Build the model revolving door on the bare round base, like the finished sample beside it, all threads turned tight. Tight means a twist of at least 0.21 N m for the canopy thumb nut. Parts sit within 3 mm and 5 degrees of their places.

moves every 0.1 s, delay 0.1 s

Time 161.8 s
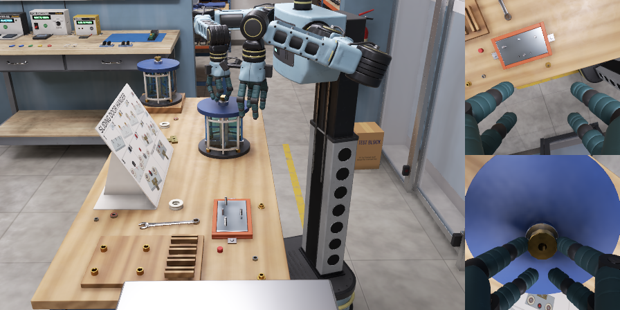C526 R484637653500600500552500415025t518480631i519521631m481514629r481488629e469582728 L510609545499600501530500595056t519536631i519463631m481464631r481536631e583579539

R502500500500493500500t500499500i500501500m500501500r500499500
R503500499500483500500t500497500i500503500m500504500r500497500
R504500498500472500500t500495499i500505499m500506500r500494500
R506499497500456500500t500493499i500507499m500510501r500488501
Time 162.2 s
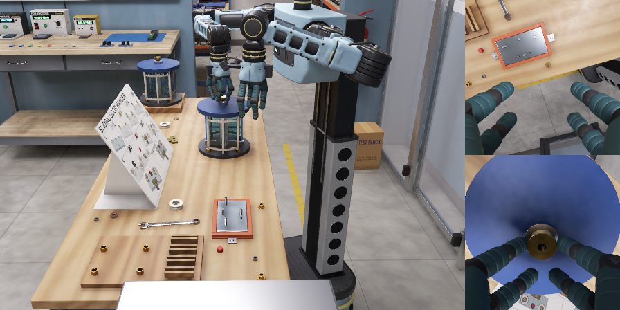C526 R485637653500600500561500421029t518477632i519523631m481515629r481487629e469582727 L510609545499600501530500595056t519536631i519463631m481464631r481536631e583579539

R508499496500443500500t500495500i500504500m500510502r500488502
R511499497499433500500t500498500
R512500499499430500500m500505501r500494501
R512500501499429500500t500501500
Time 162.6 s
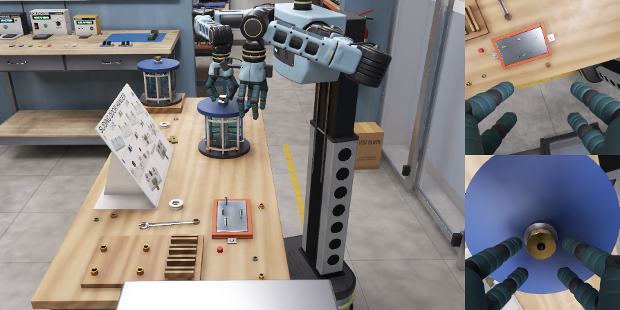C526 R487637651500600500597500474039t518472631i519528631m481525631r481476631e469582725 L510609545499600501530500595056t519536631i519463631m481464631r481536631e583579539

R512500503500428501500
R511499506500428501500e500497500
R510499508500428500500e500496503
R509499510500429500500e500495506
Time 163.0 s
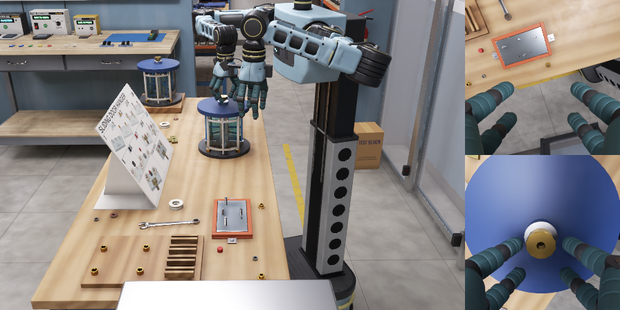C526 R491637652500600500585500553039t518473631i519528631m481526631r481473631e469582724 L510609545499600501530500595056t519536631i519463631m481464631r481536631e583579539

R507500511500429500500
R505500512500428500500
R502500512500428500500
R500500513500428500500
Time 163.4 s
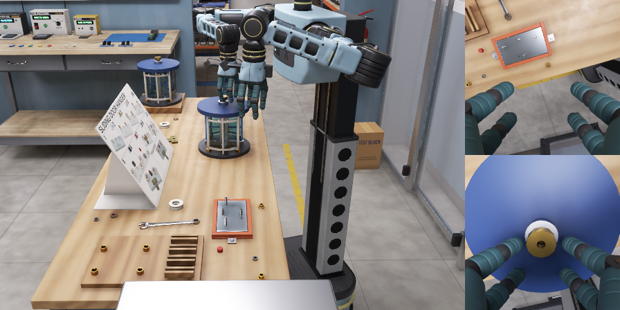C526 R493637655500600500518500598039t518473631i519528631m481527631r481473631e469581727 L510609545498600501530500595056t519536631i519463631m481464631r481536631e583579539

R498500512500429500500
R496499512500429500500
R494499510500428500500
R492499509500428501500
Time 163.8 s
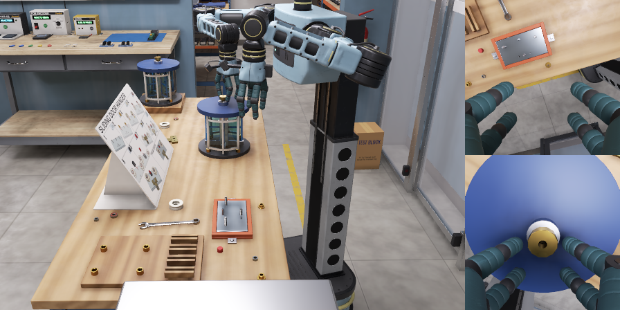C526 R492637658500600500441500580039t518473631i519528631m481527631r481473631e469581731 L510609545498600501530500595056t519536631i519463631m481464631r481536631e583579539

R490500507500428501500e501496509
R490500504500428500500
R489500502500428500500
R490500500500428500500
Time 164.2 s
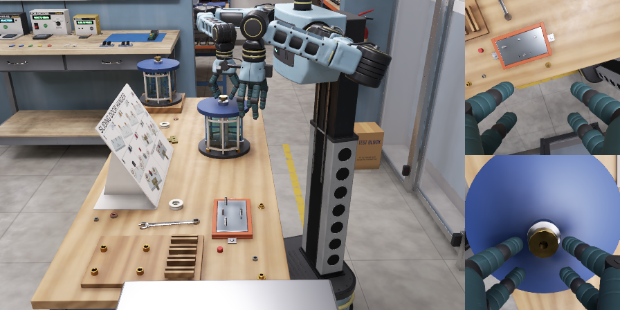C526 R489637660500600500401500510039t518473631i519528631m481527631r481473631e470581734 L510609545499600501530500595056t519536631i519463631m481464631r481536631e583579539

R490500498500429500500
R491500496500429500500
R492499494500432500500
R495499495500451500500
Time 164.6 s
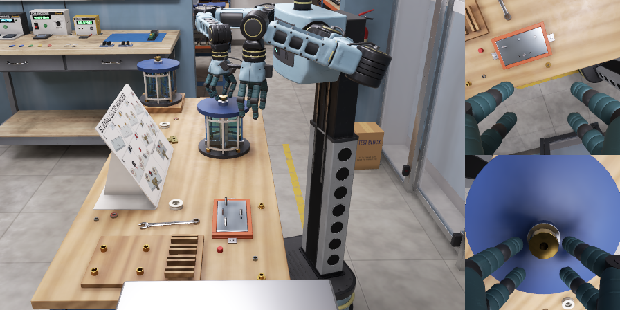C526 R485637659500600500424500434039t518473631i519528631m481527631r481473631e470581734 L510609545499600501530500595056t519536631i519463631m481464631r481536631e583579539

R498499498500473500500
hold
hold
hold
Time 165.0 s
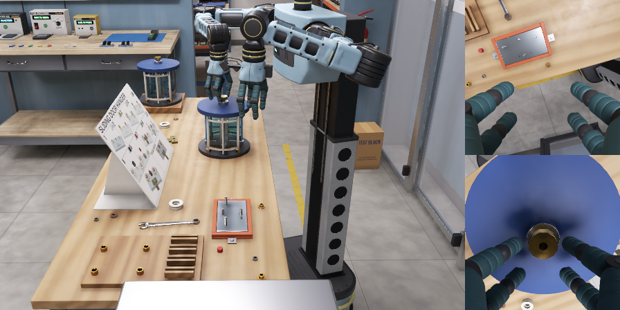C526 R484637658501600501450501413039t518473631i519528631m481527631r481473631e470581733 L510609545499600501530500595056t519536631i519463631m481464631r481536631e583579539

hold
R500500499499489500500
R499500498499479500500
R499500498500479500500
hold
